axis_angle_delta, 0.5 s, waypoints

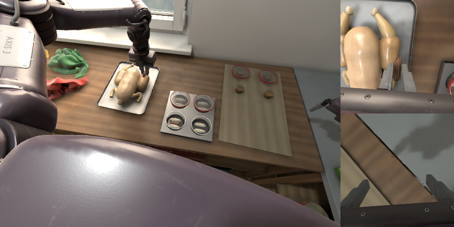R 580 -500 123, 25 -13 -96, -48 -88 0, 110. L 566 317 115, 0 5 -100, 9 -99 -5, 14. Base. Camera 117 21 661, 44 16 -89, 34 -94 0

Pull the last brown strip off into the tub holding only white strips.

right position: 0.0 0.0 0.0; gripper: 11.0
left position: -6.0 -13.4 0.3; rotation: -0.01 0.03 -1.00 34.4; gripper: 0.9
base: 0.0 0.0 0.0
